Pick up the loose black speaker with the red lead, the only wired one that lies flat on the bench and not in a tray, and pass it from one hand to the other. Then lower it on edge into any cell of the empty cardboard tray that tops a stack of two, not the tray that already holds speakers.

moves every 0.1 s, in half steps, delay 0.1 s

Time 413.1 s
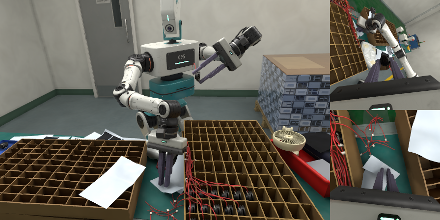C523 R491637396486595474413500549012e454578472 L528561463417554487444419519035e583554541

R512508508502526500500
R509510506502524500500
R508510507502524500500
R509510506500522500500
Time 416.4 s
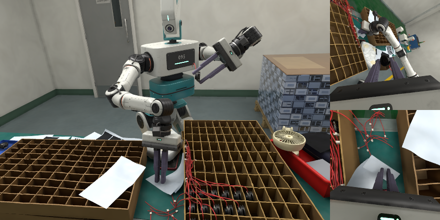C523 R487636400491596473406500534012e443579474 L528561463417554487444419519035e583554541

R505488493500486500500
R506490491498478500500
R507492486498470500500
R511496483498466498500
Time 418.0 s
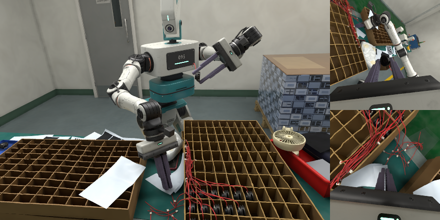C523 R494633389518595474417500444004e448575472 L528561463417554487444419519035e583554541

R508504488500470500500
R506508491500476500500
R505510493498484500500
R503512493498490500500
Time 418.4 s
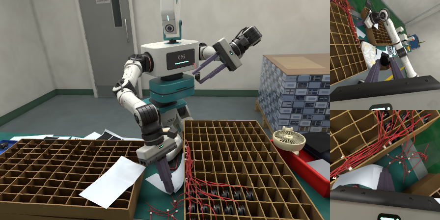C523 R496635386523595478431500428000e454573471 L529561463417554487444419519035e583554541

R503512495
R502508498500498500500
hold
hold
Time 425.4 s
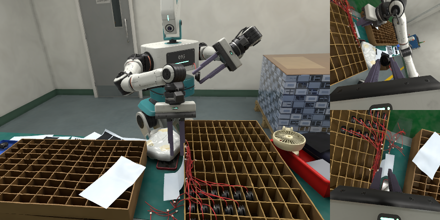C523 R505608399498597476400500505022e462562470 L529561463417554487444419519035e583554541

R516516490
R507520494
R504520499
R500516500
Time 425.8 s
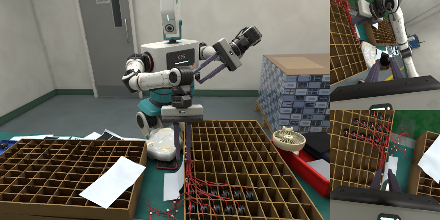C523 R508611397498597476400500506022e464563471 L529561463417554487444419519035e583554541

R500510500
hold
hold
hold
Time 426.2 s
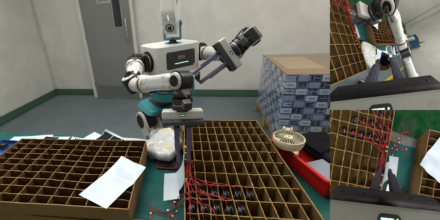C523 R508613397498597476400500506022e464564471 L528561463417554487444419519035e583554541

R500500500500500500497
R500500500500500500496
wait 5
R500500500500500500497
hold
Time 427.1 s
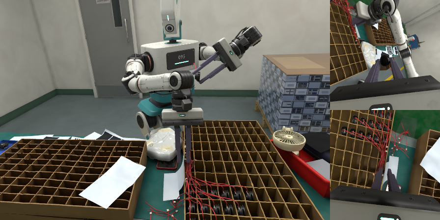C523 R508613397498597476400500506015e464564471 L528561463417554487444419519035e583554541

R500500500500500500497
hold
R500500500500500500497
hold
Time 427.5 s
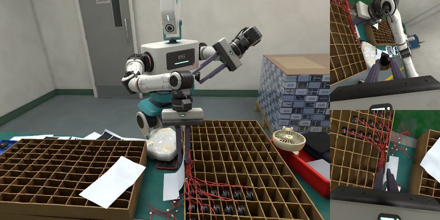C523 R508613397498597476400500506008e464564471 L528561463417554487444419519035e583554541

R500500500500500500497
hold
hold
hold
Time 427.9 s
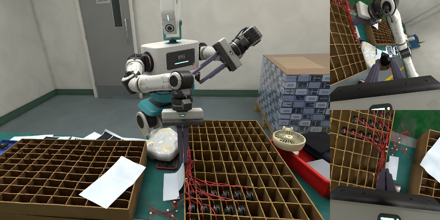C523 R508613397498597476400500506002e464564471 L528561463417554487444419519035e583554541

hold
R500498500
R500494502
R501488504
R499482504
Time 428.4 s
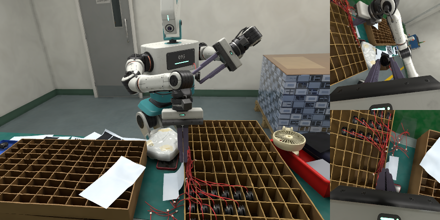C523 R508612397498597476400500506002e464563471 L529561463417554487444419519035e583554541

R499476506
R499474506
R499474506
R498476509
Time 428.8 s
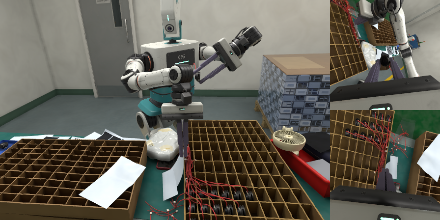C523 R508607399498597476400500506002e463561470 L529561463417554487444419519035e583554541

R500474508
R499474506
R499474506
R499474506
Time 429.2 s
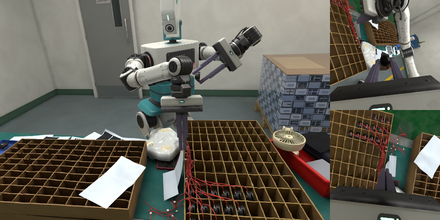C523 R508602400498597476400500506002e462559470 L529561463417554487444419519035e583554541

R499472506
R497472507
R495468505
R493466504
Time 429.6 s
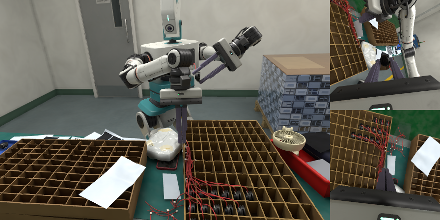C523 R508595401498597476400500506002e462556471 L528561463417554487444419519035e583554541

R493470504
R495474503
R494482501
R496490501
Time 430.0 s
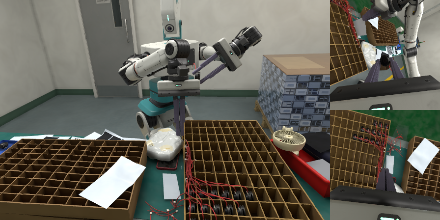C523 R506589402498597476400500506002e462553471 L528561463417554487444419519035e583554541

hold
R500498500
hold
hold
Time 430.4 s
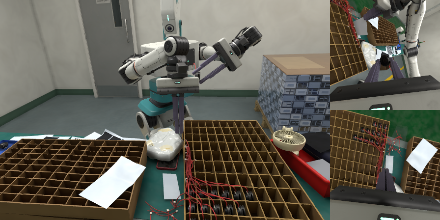C523 R506588402498597476400500506002e462552471 L528561463417554487444419519035e583554541

hold
R500500500500498500500
R500502500500494502500
R498502498499486504500
R498502498499480506500
R496504499500474508500
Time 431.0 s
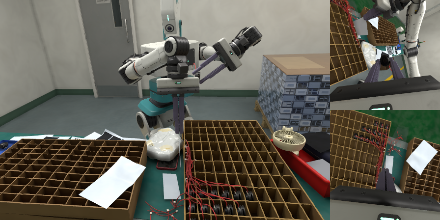C523 R506588402498597476400498499002e462552471 L529561463417554487444419519035e583554541

R496506499498470511500
R494506499498466511500
R494506499498466511500
R494506499499466513500
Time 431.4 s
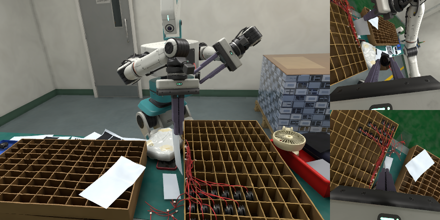C523 R505589402497596474404490476002e460553471 L529561463417554487444419519035e583554541

R496506499499464513500
R495506497498464511500
R495506497498466511500
R495506497499466513500
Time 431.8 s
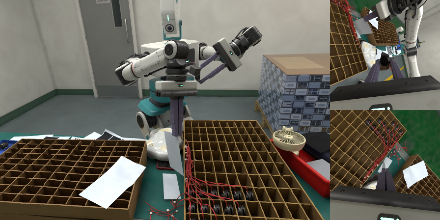C523 R503591401495596471415481451002e457554471 L528561463417554487444419519035e583554541

R496506499499466513500
R494506499498466511500
R494506499500464510500
R496506499500464512500
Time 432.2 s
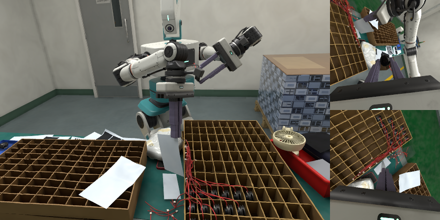C523 R502592401495595469432473431002e455555471 L528561463417554487444419519035e583554541

R498504498498466511500
R496504499498466511500
R493506497498466511500
R495506497498466511500
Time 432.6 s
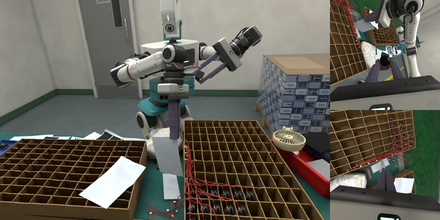C523 R501593401495594466455468416002e452555471 L528561463417554487444419519035e583554541

R498506498499466513500
R495508497496468511500
R495512495494472509500
R496518491489478508500
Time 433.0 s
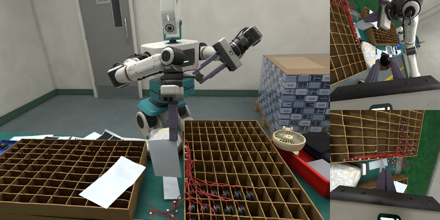C523 R500595400496593463480463409002e448556471 L529561463417554487444419519035e583554541

R498522488485484507500
R497530484479490506500
R496534480474496503500
R496536482474500501500
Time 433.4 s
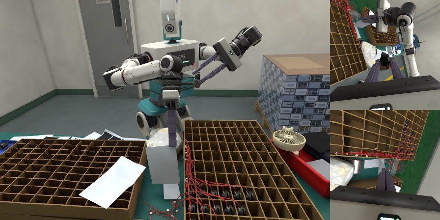C523 R500600397495587450492450414002e442561472 L528561463417554487444419519035e583554541

R497536484476500501500
R498534490482500502500
R500534498486500501500
R501534504
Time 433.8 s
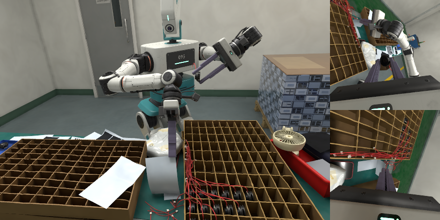C523 R499608394494578437493437423002e437566473 L528561463417554487444419519035e583554541

R502532510
R501530514
R502532518502500500500
R502532520504500499500
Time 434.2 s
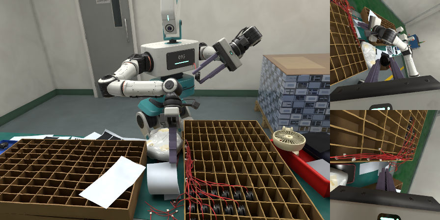C523 R499615397494576435493435424002e436568474 L529561463417554487444419519035e583554541

R502528520506500501500
R502528520508500500500
R504526520510500500500
R503526522510500498500
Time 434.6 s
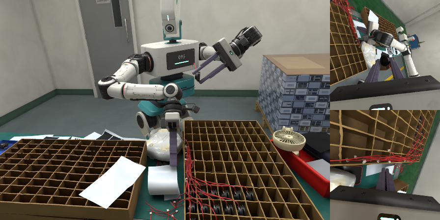C523 R500622401494579439493439421002e436570474 L529561463417554487444419519035e583554541

R503524522510500498500
R502520518508500500500
R503516514506500501500
R500512510504500499500
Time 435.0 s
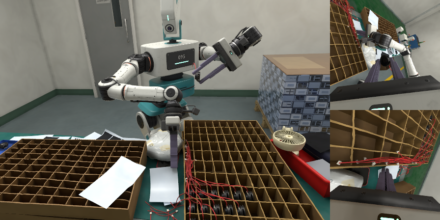C523 R501626405495583445493444417002e436571474 L528561463417554487444419519035e583554541

R499506504504500499500
R500502502
hold
hold
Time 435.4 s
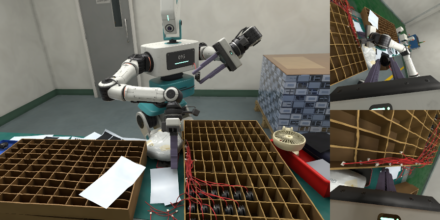C523 R501628406495584446492446416002e436571474 L529561463417554487444419519035e583554541

hold
R500500500500500500514
hold
hold
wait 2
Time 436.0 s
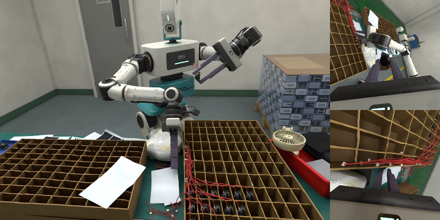C523 R501628406495584446492446416016e436571474 L529561463417554487444419519035e583554541

hold
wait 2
R498498500
R498496502
R497490505
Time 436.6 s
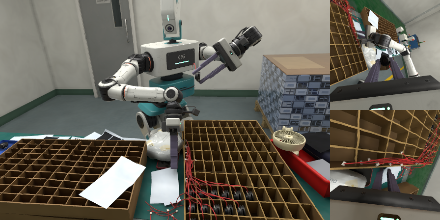C523 R500627407495584446492446416016e436571474 L528561463417554487444419519035e583554541

R495484507498500500500
R486478503494504501500
R476474495489510504500
R466474485485514505500
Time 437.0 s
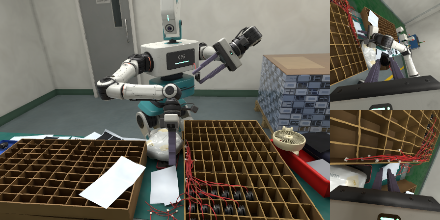C523 R497623407492582443490442419016e434570475 L528561463417554487444419519035e583554541

R458474476481518506500
R455474471477522509500
R459474472473524510500
R466474476473524510500
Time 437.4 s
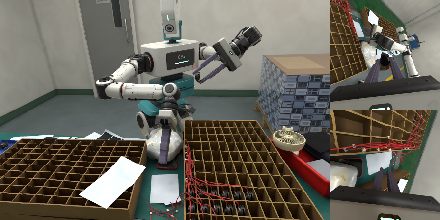C523 R488617401478570432482429432016e433570475 L528561463417554487444419519035e583554541

R469474480474524512500
R472472481473524510500e523498493
R474472483473524510500e529486490
R474472483475522509500e531482490
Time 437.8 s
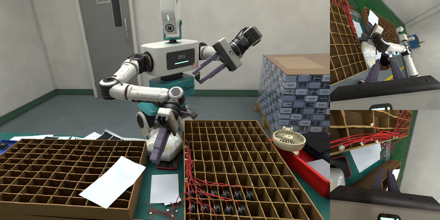C523 R482611397460554426477416451016e438569473 L529561463417554487444419519035e583554541

R479474486477520509500e527486492
R481480490481516506500e525486493
R489488494489510504500e514492497
R493494497495506503500e510494498
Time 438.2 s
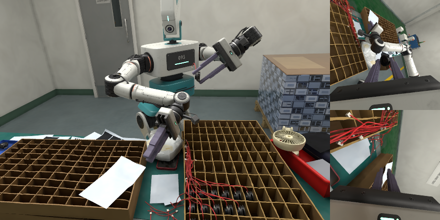C523 R478607395449541425477409466016e443566472 L528561463417554487444419519035e583554541

R498498498
hold
hold
hold
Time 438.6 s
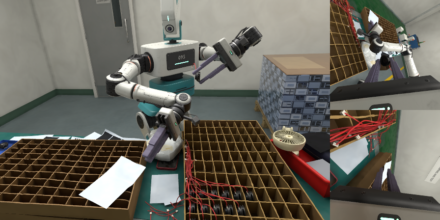C523 R478606394448540425477408467016e444566472 L528561463417554487444419519035e583554541

hold
R500502498
R499504496e500492500
R498508490e502488500
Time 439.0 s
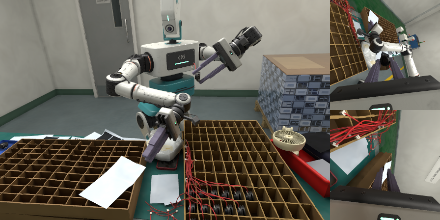C523 R478607394448540425477408467016e444565472 L528561463417554487444419519035e583554541

R497510486e506492499
R495512485e506496499
R495510485e502494500
R493508485e500492500
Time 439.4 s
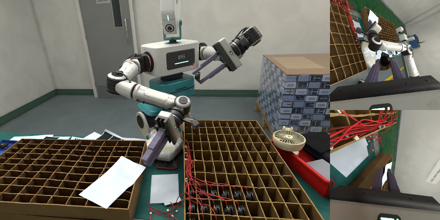C523 R476609391448540425477408467016e445563471 L529561463417554487444419519035e583554541

R493508487e502494500
R491506488e500496500
R491506488
R494506491
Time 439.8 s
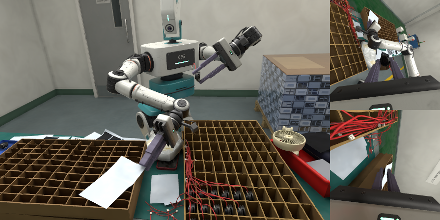C523 R475611388448540425477408467016e446563471 L528561463417554487444419519035e583554541

R497504495
hold
hold
R500500500500500500497
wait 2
R500500500
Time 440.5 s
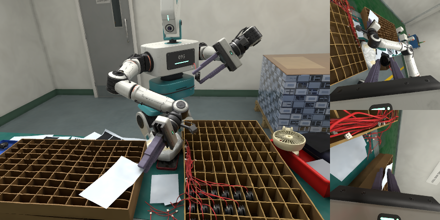C523 R474611387448540425477408467016e446563471 L529561463417554487444419519035e583554541

R500500500500500500496
hold
R500500500500500500497
hold
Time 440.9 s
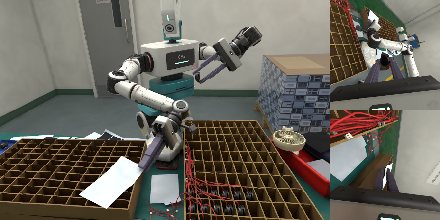C523 R474611387448540425477408467007e446563471 L528561463417554487444419519035e583554541

R500500500500500500497
hold
hold
hold
R500496500
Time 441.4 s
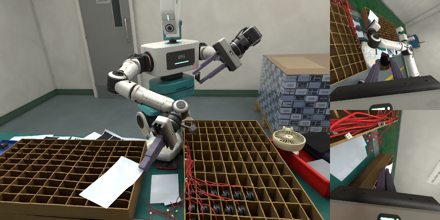C523 R474611387448540425477408467002e446563471 L528561463417554487444419519035e583554541

R500492498500498500496
R502486498502498498500
R504478497502498498500
R503470495504496499508
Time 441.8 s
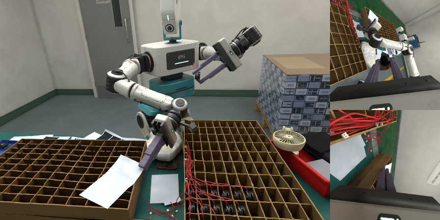C523 R475608387449541424477409466002e445561471 L528561463417554487444419519035e583554541

R503468495504496499500
R505464495504496497500
R507462492504494497500
R509462492504492497500
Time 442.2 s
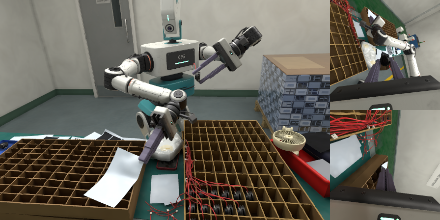C523 R476600386453544424477410462002e442558472 L529561463417554487444419519035e583554541

R515462493504490497500
R521462492505488497500
R524462489507486496500
R530462488507482496500
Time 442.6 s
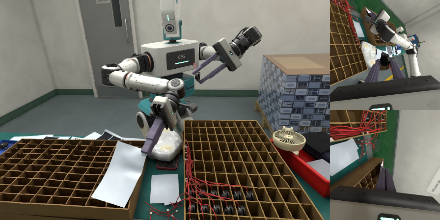C523 R480592384461549422478413457002e441554472 L528561463417554487444419519035e583554541

R534464489507480496500
R539470490507478496500
R541480491507476496500
R544490495507476496500
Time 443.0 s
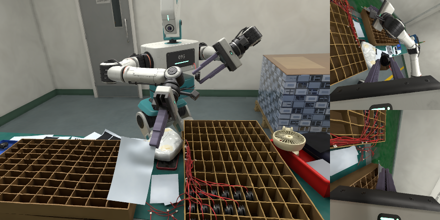C523 R488586381475554420484416448002e440551473 L528561463417554487444419519035e583554541

R544502497508476498500
R540510498508476498500
R533516501508480498500
R523512501506486499500
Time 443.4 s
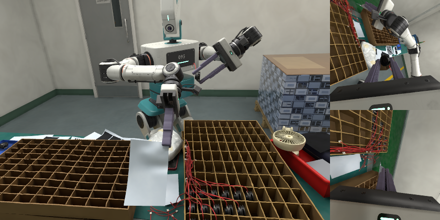C523 R497587381489559420492419441002e440551473 L528561463417554487444419519035e583554541

R515508501502492500500
hold
hold
hold
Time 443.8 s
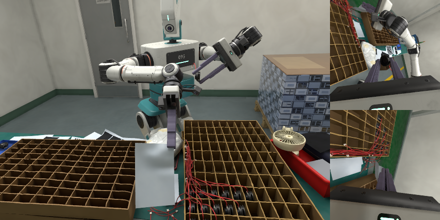C523 R498588381492560420494420440002e439552473 L528561463417554487444419519035e583554541

hold
hold
hold
hold
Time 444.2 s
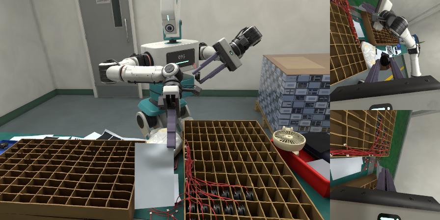C523 R498588381492560420494420440002e439552473 L528561463417554487444419519035e583554541

hold
hold
hold
R500504500
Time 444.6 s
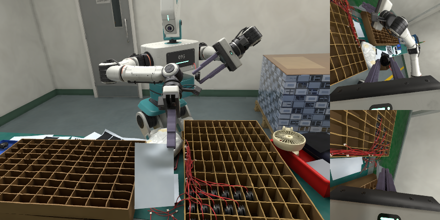C523 R498588381492560420494420440002e439552473 L528561463417554487444419519035e583554541

R500510500
R500522502
R501530504
R501538504
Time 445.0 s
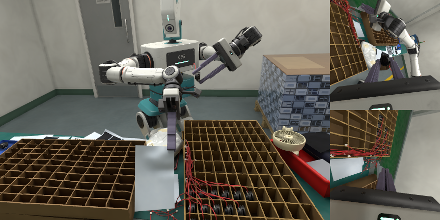C523 R499592382492560420494420440002e439553473 L528561463417554487444419519035e583554541

R501540504502500500500
R501542506
R501542506
R502540510502500500500
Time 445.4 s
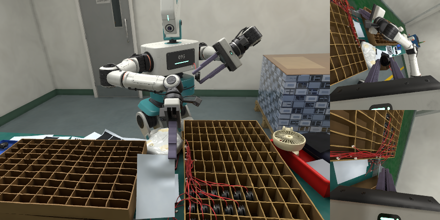C523 R499601383492561421494420440002e439557473 L528561463417554487444419519035e583554541

R501536514504500499500e498504500
R502530520506500501500
R503526526508500500500
R504526528510500500500
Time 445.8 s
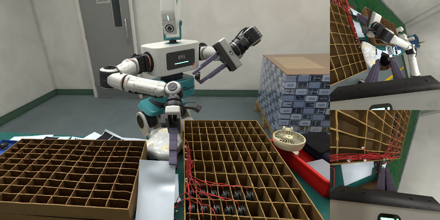C523 R499608387492564423494423436002e438558473 L529561463417554487444419519035e583554541

R504524528510500498500
R504524528510500498500
R502524528510500500500
R502524528512500500500
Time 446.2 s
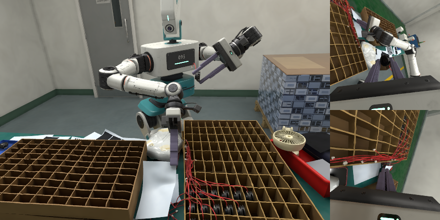C523 R500614393492569428493428431002e437559473 L528561463417554487444419519035e583554541

R504524528512500498500
R504524528510500498500
R503524526510500500500
R503524524512500500500
